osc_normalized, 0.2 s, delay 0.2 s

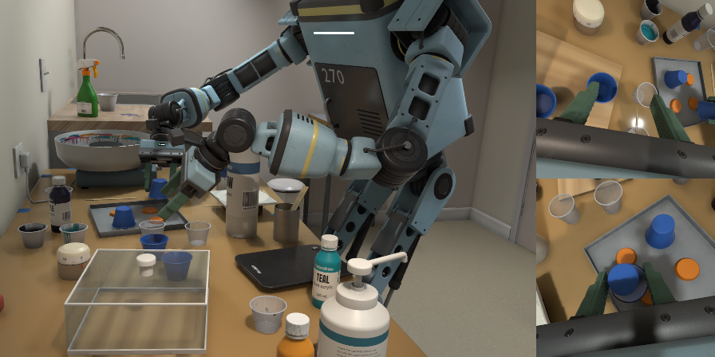R 577 -106 765, 27 58 -77, 91 -42 0, 47. L 642 151 809, 51 -44 -74, -35 -89 29, 71. Base. Camera 949 1093 1117, -48 -84 -25, -87 48 5

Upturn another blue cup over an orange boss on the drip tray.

[0.000, 0.000, 0.000, 0.000, 0.000, 0.000, 0.16, -0.006, 0.047, -0.089, 0.143, -0.081, -0.026, -0.29, 0.000, 0.000, 0.000]
